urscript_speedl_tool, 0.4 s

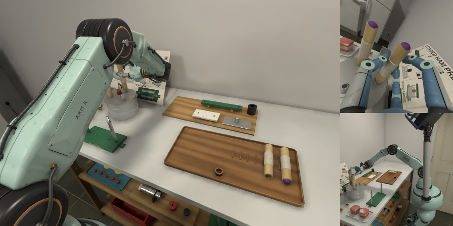R -267 332 854, -82 16 55, 55 -3 83, 32, tips 0 -27 152, 20 12 146, -20 11 147. Base. Camera 553, -5 58 81, 100 9 0

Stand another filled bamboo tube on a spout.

speedl(in_tool([-0.026, 0.001, 0.004, 0.00, 0.00, 0.00]), a=5)
rq_move(223)
set_thumb([0.000, -0.011, 0.004])
set_index([0.008, 0.013, 0.003])
set_middle([-0.009, 0.020, 0.005])
set_base([0.000, 0.000, 0.000])
